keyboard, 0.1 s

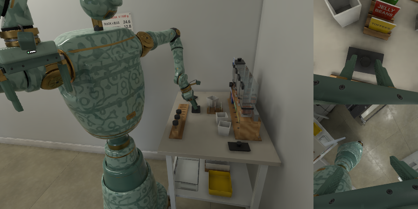R -290 154 411, 0 100 0, -61 0 -79, 110. L 200 575 1077, 42 90 -8, -19 0 -98, 42. Base. Camera 610, -5 45 89, 99 10 0

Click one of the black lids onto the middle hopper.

L> f1 s1
